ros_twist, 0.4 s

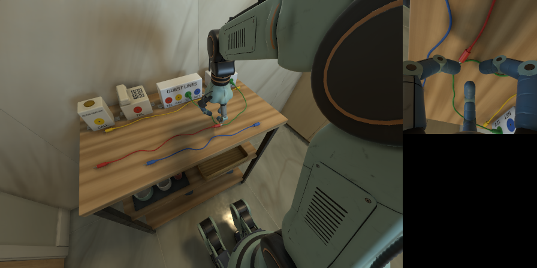R 437 -59 59, 0 1 -100, 100 -10 0, 30, tips 0 -23 133, 20 11 133, -20 12 132. Base. Camera 91 177 460, 56 -28 -78, -44 -90 0

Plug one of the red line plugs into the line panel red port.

twist: {linear: {x: -0.009, y: 0.004, z: -0.068}, angular: {x: 0.00, y: 0.00, z: 0.14}}
gripper: {position: 0.030}
thumb: {thumb_x: 0.000, thumb_y: 0.000, thumb_z: 0.000}
index: {index_x: 0.000, index_y: 0.000, index_z: 0.000}
middle: {middle_x: 0.000, middle_y: 0.000, middle_z: 0.000}
cmd_vel: {linear: {x: 0.000, y: 0.000}, angular: {z: 0.000}}
